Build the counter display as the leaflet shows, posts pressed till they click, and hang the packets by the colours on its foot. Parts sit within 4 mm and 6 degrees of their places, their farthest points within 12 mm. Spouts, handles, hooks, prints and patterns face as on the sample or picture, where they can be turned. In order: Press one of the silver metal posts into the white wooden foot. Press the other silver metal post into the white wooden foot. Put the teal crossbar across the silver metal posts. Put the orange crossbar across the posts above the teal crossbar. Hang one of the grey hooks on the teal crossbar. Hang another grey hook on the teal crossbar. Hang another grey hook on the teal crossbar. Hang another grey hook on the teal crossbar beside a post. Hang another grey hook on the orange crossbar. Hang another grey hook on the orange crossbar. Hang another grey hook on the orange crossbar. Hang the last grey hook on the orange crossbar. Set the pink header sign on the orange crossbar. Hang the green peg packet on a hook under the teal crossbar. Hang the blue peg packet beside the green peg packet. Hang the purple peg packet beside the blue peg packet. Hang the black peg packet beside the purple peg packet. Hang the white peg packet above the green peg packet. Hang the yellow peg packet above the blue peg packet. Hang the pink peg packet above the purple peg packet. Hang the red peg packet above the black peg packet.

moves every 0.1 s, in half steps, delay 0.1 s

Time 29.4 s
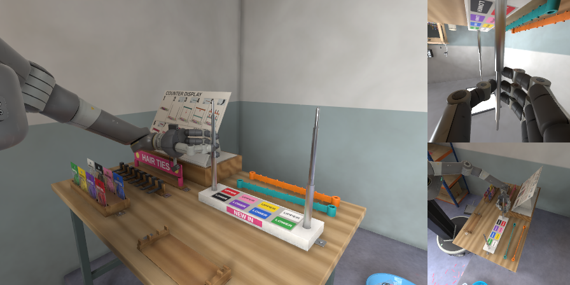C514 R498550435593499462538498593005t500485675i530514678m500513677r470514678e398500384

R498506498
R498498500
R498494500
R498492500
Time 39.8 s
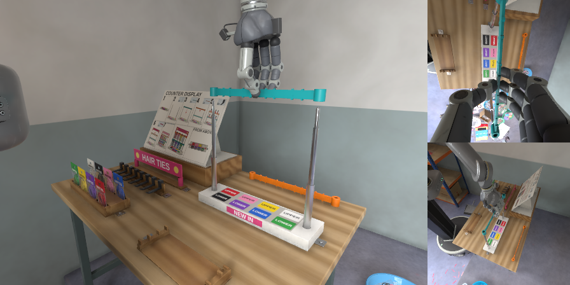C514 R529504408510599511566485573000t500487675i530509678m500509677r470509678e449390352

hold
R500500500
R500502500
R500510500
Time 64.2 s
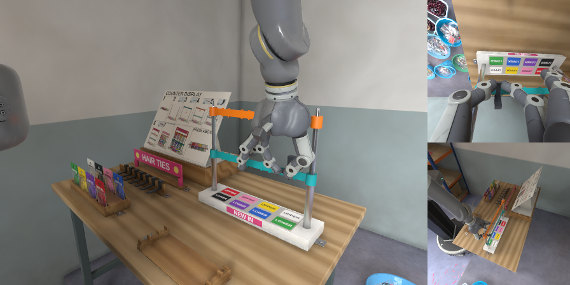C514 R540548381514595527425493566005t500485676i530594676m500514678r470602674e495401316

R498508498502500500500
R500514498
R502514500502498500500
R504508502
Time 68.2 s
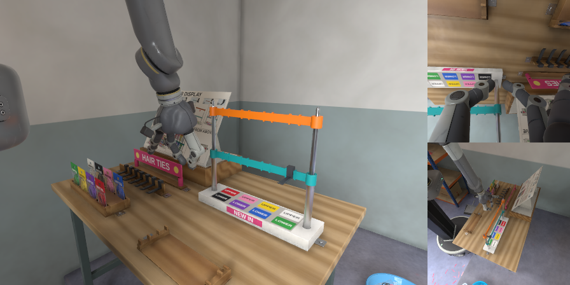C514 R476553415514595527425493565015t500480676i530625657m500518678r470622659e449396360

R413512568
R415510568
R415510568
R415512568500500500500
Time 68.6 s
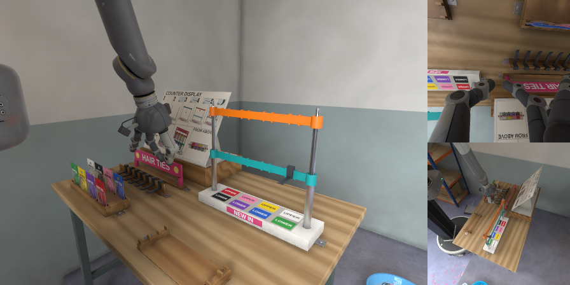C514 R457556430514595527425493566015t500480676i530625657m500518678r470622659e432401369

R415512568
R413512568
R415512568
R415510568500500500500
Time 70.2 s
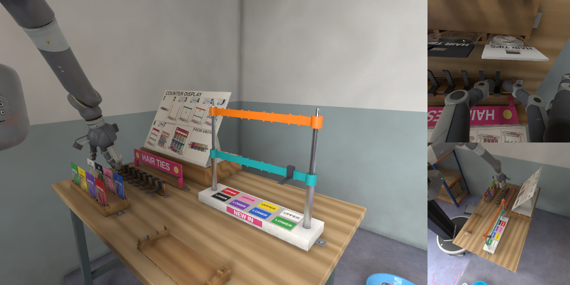C514 R402580474515595526425494566015t500480676i530625657m500518678r470622659e395444387

R502534500
R502524500
R500510500
hold
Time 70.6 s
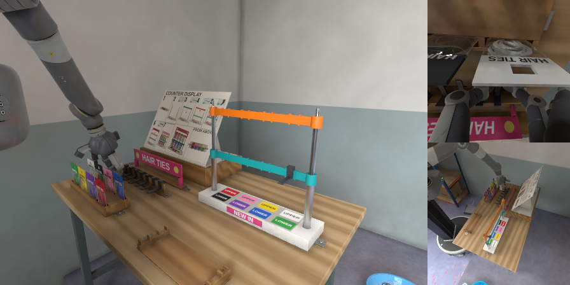C514 R402586474515596526425494566015t500480676i530625657m500518678r470622659e395449388

hold
hold
Rt500505500m500495500r500502498
hold
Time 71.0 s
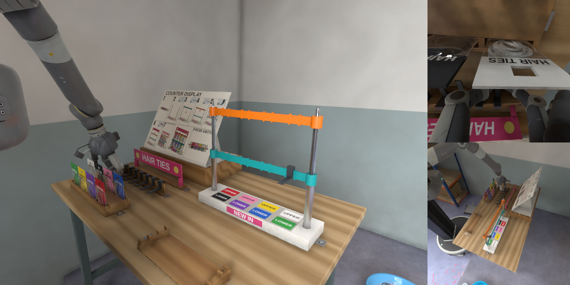C514 R402586474515596526425494566013t500481676i530625657m500517678r470622659e395448388

Rt500505500m500495500
Rt500505500m500495500r500503497
Rt500502499m500496498r500503497
Rt500505497i500496503m500492496r500499500
Rt500506497i500492507m500489495r500495504
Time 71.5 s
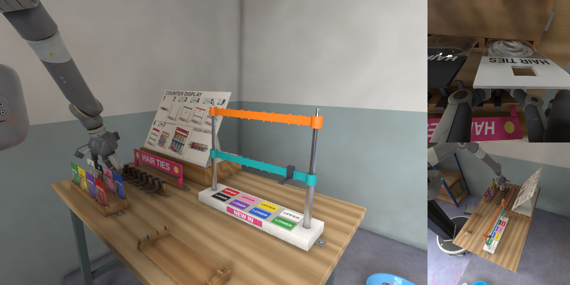C514 R402586474515596526425494566007t500484676i530624657m500514678r470621661e395448388

Ri500492506m500490496r500493505
R500492500t500507497i500492506m500490496r500494504
R500476500i500492506r500497502
R500458500i500492505r500499500
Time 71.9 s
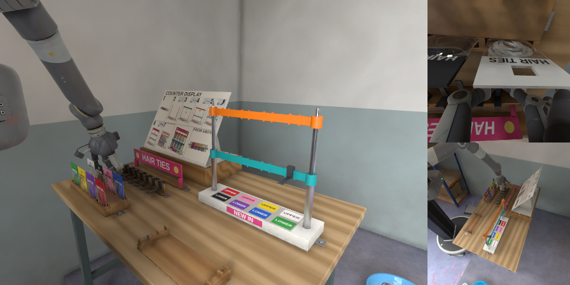C514 R402585474515596526425494566005t500485675i530614665m500513678r470607671e395446387

R502444500t500506498i500492505
R518440488i500492505
R544444469i500492505
R568456452i500492504
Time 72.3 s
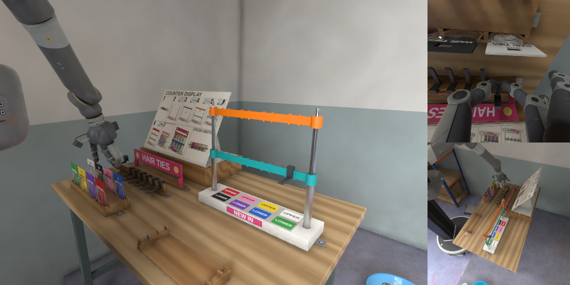C514 R404573472515595526425494566005t500485676i530605671m500513678r470602674e398434384

R582470442
R586478436
R586480436i500496502
R586480436
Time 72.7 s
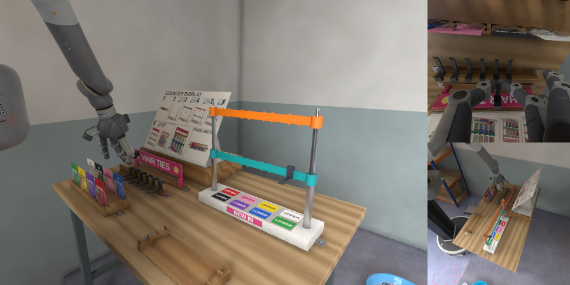C514 R422566459515595526425493566005t500485676i530598675m500513678r470602674e409420381

R586482438
R588482438
R586480438
R586480436
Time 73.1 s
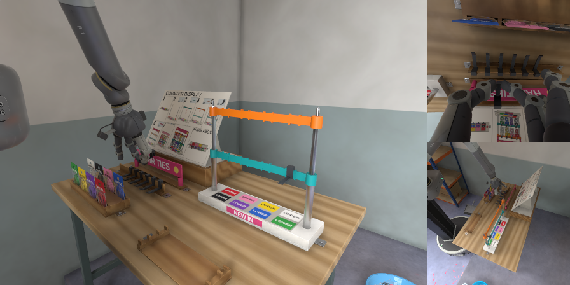C514 R442562445515595526425493566005t500485676i530595677m500513678r470602674e422410376

R588480436500500500500
R588480436
R586480436
R586480438
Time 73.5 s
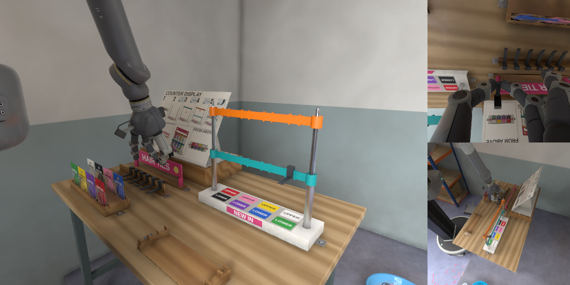C514 R461557431515595527425493566005t500485676i530595677m500513678r470602674e437403369

R586482438
R588482436
R588480436
R588480438
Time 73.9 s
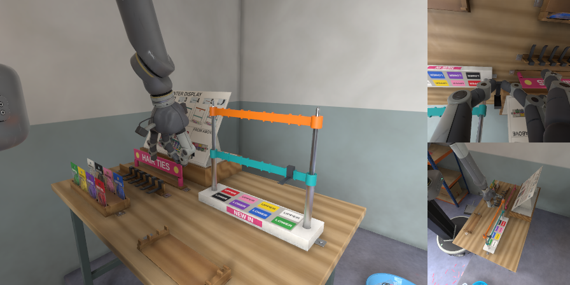C514 R480553417515595527425493566005t500485676i530595677m500513678r470602674e454397359

R586480438
R586480438
R588480436
R588482438
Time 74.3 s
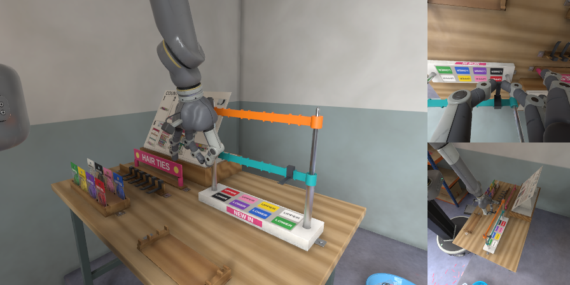C514 R499549404515595526425493566005t500485676i530595677m500513678r470602674e470394344

R588484442
R584490454
R580500474e554518454
R567508492e543524477
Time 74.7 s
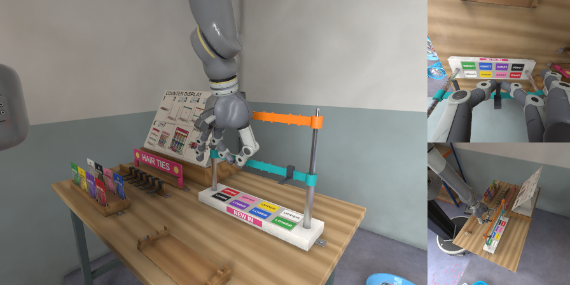C514 R518546392514595526425493566005t500485676i530595677m500513678r470602674e483395330

R548512504e531522492
R528508505e518514500
Re506506503
hold
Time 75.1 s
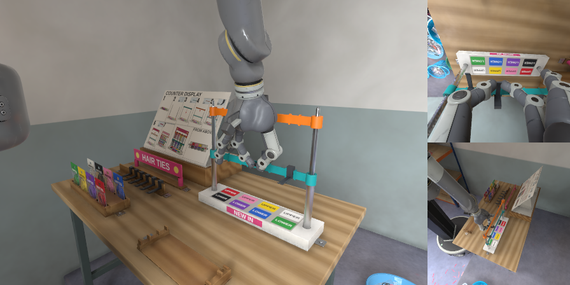C514 R527548393514595526425493566005t500485676i530595677m500513678r470602674e488399329

hold
hold
R500508500502500498500
R500514498
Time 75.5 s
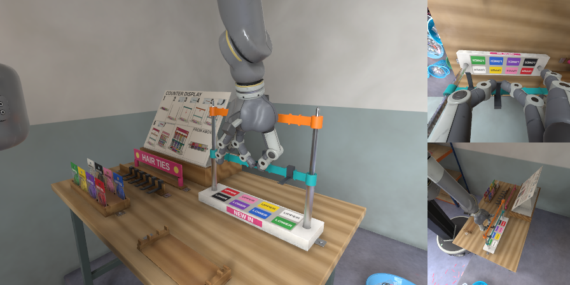C514 R527548393515595527425493566005t500485676i530595677m500513678r470602674e488399330

R500514500502498498500
R502510502
R502510502500500500500
R502512502
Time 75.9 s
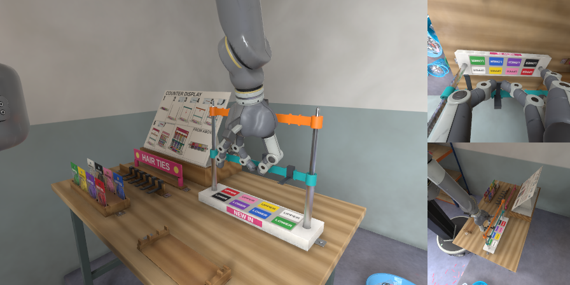C514 R527551393515595528424493565005t500485676i530595677m500513678r470602674e489401331

R500514500
R500514498
R498512498
R498510500
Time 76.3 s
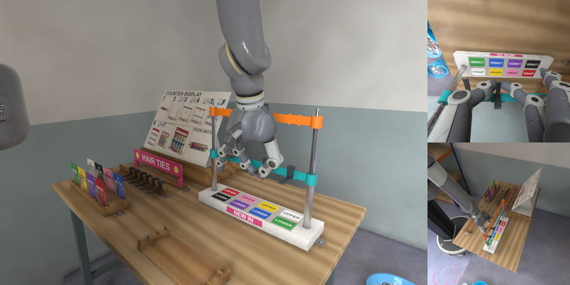C514 R528554393515595528424493565005t500485676i530595677m500513678r470602674e490402332

hold
hold
hold
Rt500503499m500495498r500503498
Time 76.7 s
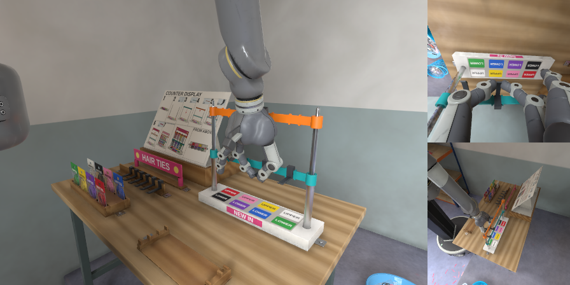C514 R527555393515595528424493565005t500485676i530595677m500513678r470602674e490403333

Rt500499500m500499500r500501500
Rt500498500m500502500
Rt500497500m500503500r500501499
Rt500497500m500503500
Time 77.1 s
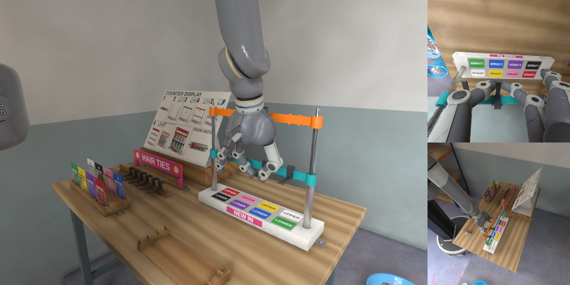C514 R527555393515595528424493565009t500483676i530595677m500515678r470602674e490403333

Ri500502499
Ri500516491m500502500r500512492
Rt500499500i500519489r500515490
R498492498t500499500i500519488r500514490
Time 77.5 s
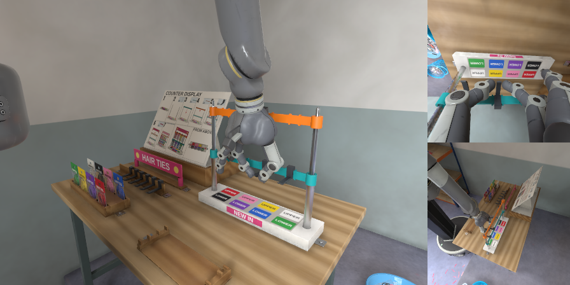C514 R527555393515595528424493565014t500480676i530603672m500517678r470607670e490403333

R498476498i500515489r500512491
R482464496i500511491r500509492
R457464493i500508494
R430474497r500504497
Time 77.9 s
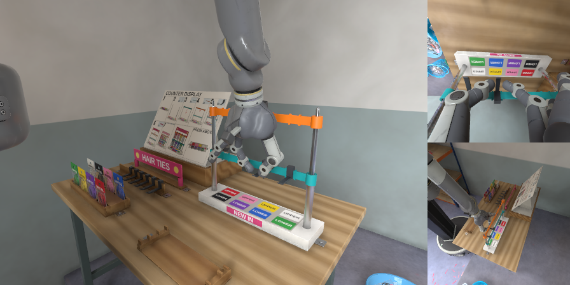C514 R525549392515595528425493565015t500480676i530621660m500518678r470622660e485397331

R407490505
R399504520
R405510539
R411512552
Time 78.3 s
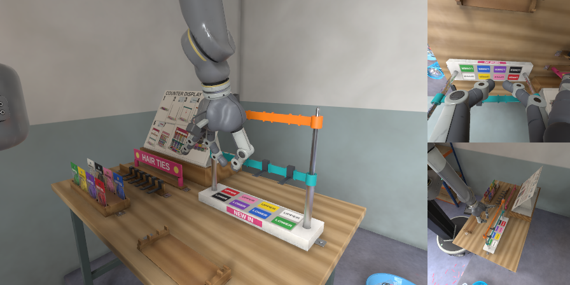C514 R505548395515595528424493565015t500480676i530624657m500518678r470625657e470392341

R416512560
R416514564
R415514566498500500500
R413514568
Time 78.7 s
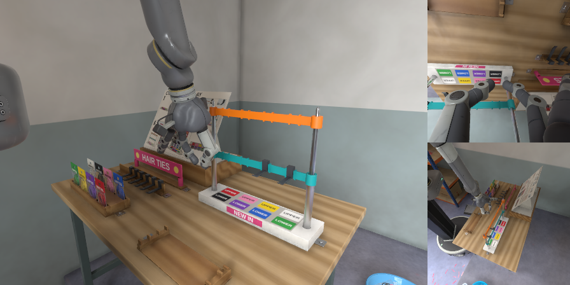C514 R486550408515595528425493565015t500480676i530624657m500518678r470625657e454395356

R413514566
R415514566
R415514566
R416514564
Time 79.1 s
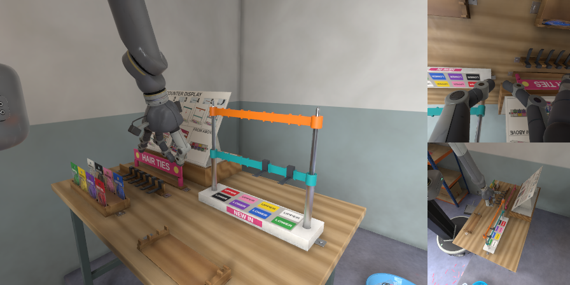C514 R467554423515595527425494565015t500480676i530624657m500518678r470625657e437399366

R415514566
R413514566500500502500
R416514564
R416514564500500500500
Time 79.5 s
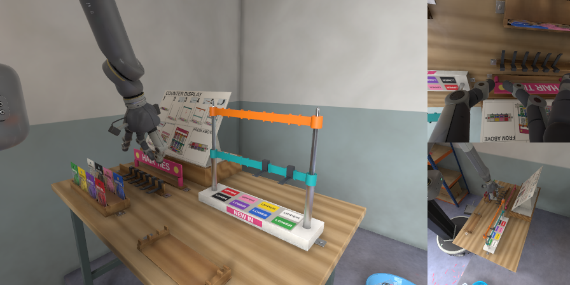C514 R448557437515595526425493566015t500480676i530624657m500518678r470625657e422406373

R415514566e427538521
R415514566
R415514566
R418514564
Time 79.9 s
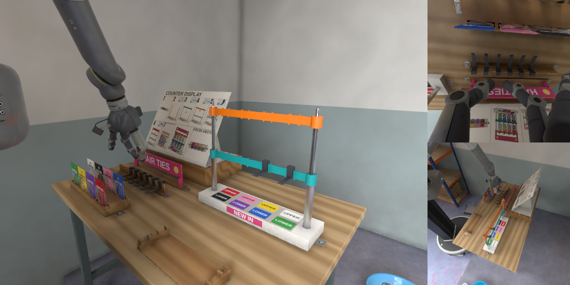C514 R429560452515595526425494566015t500480676i530624657m500518678r470625657e408415378

R416516562
R425528555
R444550544
R468564528
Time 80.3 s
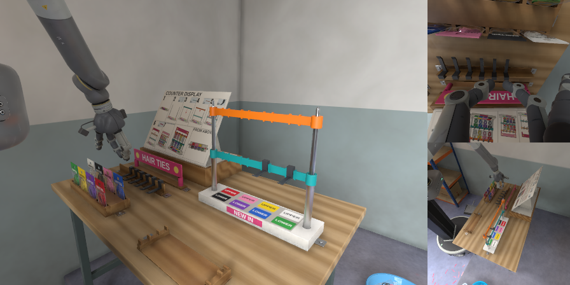C514 R412566465515595526425494566015t500480676i530624657m500518678r470625657e398428382

R488564513
R500556502
R502548498
R502542498
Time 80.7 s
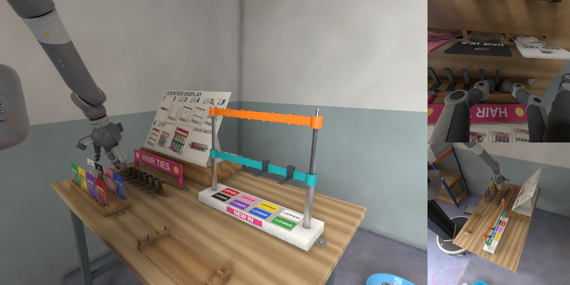C514 R409579467515595526425494566015t500480676i530624657m500518678r470625657e397439386

R502536500
R502526498
hold
hold
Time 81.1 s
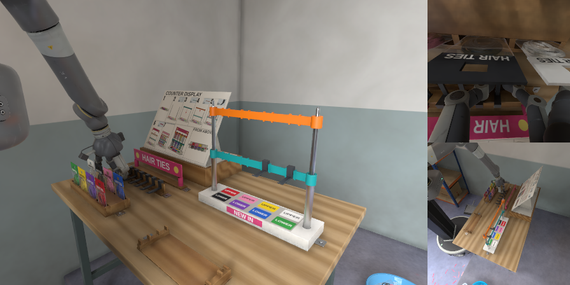C514 R409586467515595526425494566015t500480676i530624657m500518678r470625657e397443387

R500500500
hold
Rt500505500m500495500
hold
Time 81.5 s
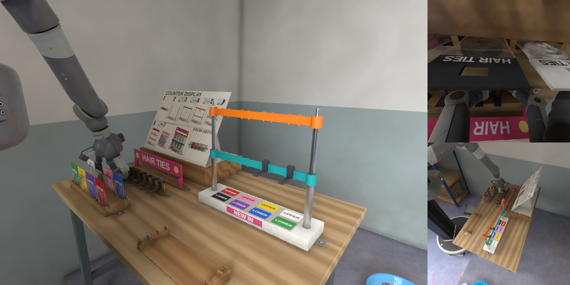C514 R409586467515595526425494566015t500480676i530624657m500518678r470625657e397443387

Rt500505500m500495500
Rt500505500m500495500
Rt500502499m500496498
Rt500504498i500497502m500492497r500496503
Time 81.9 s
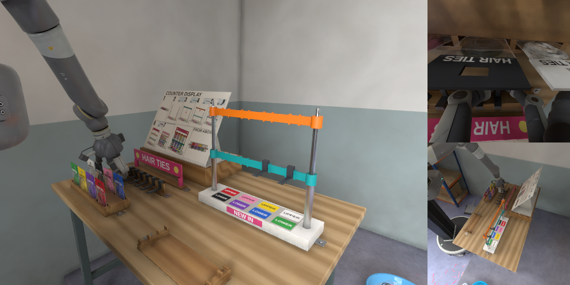C514 R409586467515595526425494566007t500484676i530624657m500514679r470625657e397443387

Rt500506497i500492506m500489495r500493506
Ri500493506m500490496r500493506
R500492500t500507498i500492506m500489496r500492506
R500478500i500492506r500492506
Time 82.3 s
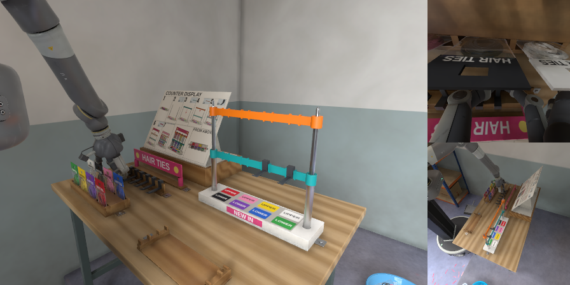C514 R409585467515595526425494566005t500485676i530617664m500513678r470617664e397443387

R500460500i500492506r500492506
R500446498t500507497i500492505r500492505
R513440492i500492505r500492505
R540442473i500493504r500493504
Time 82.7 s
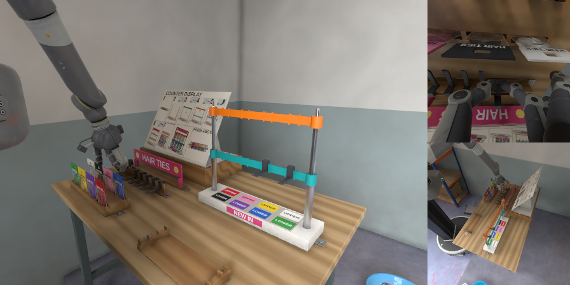C514 R410575467515595527425493566005t500485676i530606671m500513678r470607670e398433384

R566452458i500493504r500493504
R579464447
R586474442i500495502r500495502
R586476442
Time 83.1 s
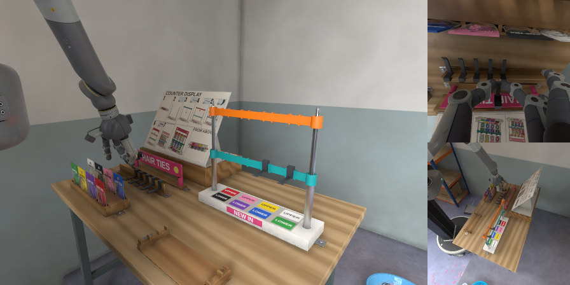C514 R426566456515595527425493565005t500485676i530599674m500513678r470600674e408420380

R588476440i500497501r500497501
R588476440i500497501r500496502
R586478440
R588478442
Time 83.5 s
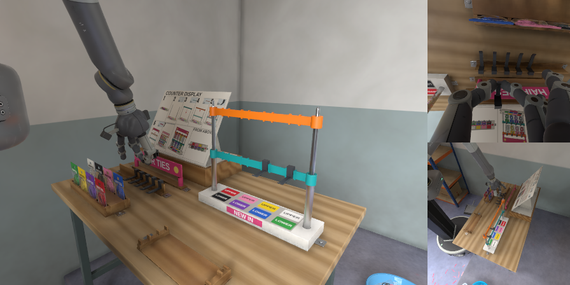C514 R445561442515595527425493566005t500485676i530596676m500513678r470595676e422410376

R588476442
R588476440
R586476440
R586476440
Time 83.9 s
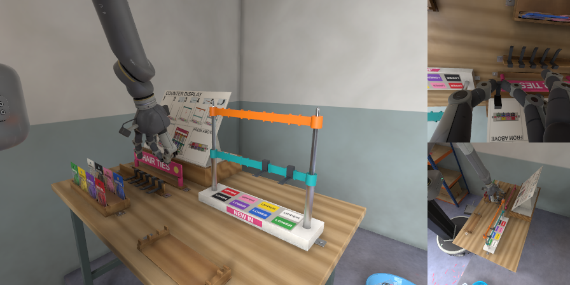C514 R465556429515595527425493565005t500485676i530595676m500513678r470594677e438402369

R588476440
R588476442500502502500
R586476442
R588476440
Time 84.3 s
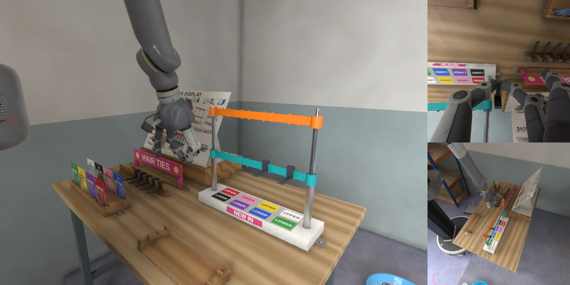C514 R484550416514595527425493566005t500485676i530595676m500513678r470594677e455396357

R588478442
R587480446
R584486456
R580498476
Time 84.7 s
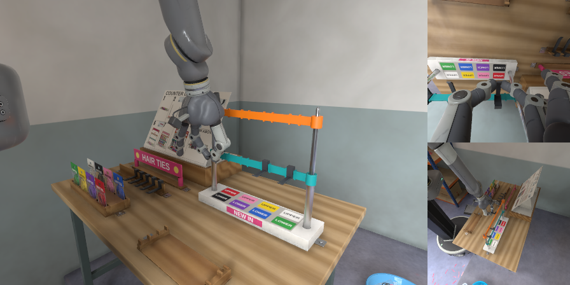C514 R503546405514595527425493566005t500485676i530595676m500513678r470594677e470394344

R567506492
R548510504
R528508505e514514504
R512504503
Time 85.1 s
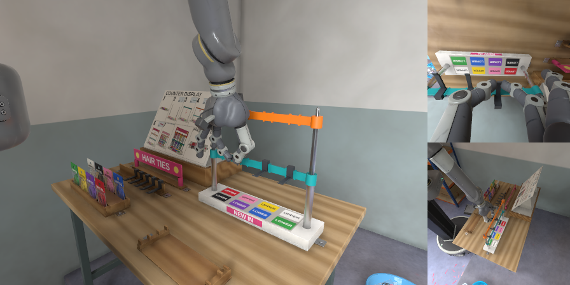C514 R514548404514595526425493566005t500485676i530595676m500513678r470594677e478397341

hold
hold
R500506500502498500500
R498514500
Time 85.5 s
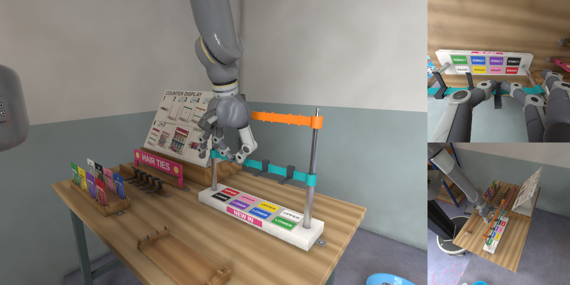C514 R514548405514595527425492566005t500485676i530595676m500513678r470594677e478398341

R500514500
R502508502
R502508502
R502514500
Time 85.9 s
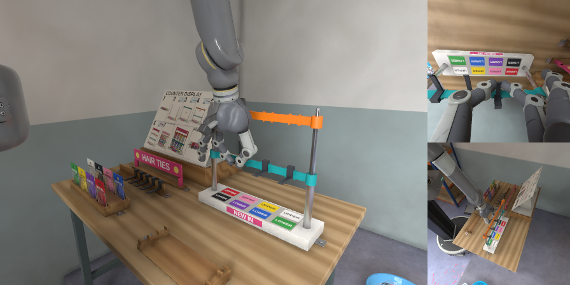C514 R515551405514595527425492565005t500485676i530595676m500513678r470594677e480400342

R500516500
R500514500
R500510500
R500508500
